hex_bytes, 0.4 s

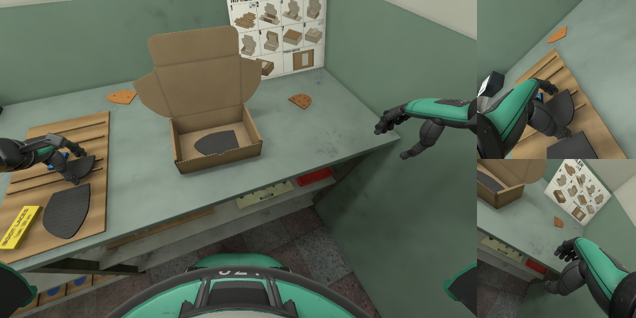R 359 328 266, 0 100 0, -30 0 95, 60, tips 15 9 124, 21 85 126, 4 84 125, -13 85 122, -27 87 109. L -463 447 269, 1 100 -3, 35 -3 -94, 86, tips 15 3 125, 24 -97 126, 6 -99 125, -10 -40 67, -22 -39 60. Base. Head 0 50. Camera 478, 0 83 55, 100 0 0

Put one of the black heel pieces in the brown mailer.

8008008008008008005F780080080080080080080080080080080080080080080080280A8898008008004B28007387FF7F28728017FA8767FB8047FB7CB8047FF7CC800800800800800
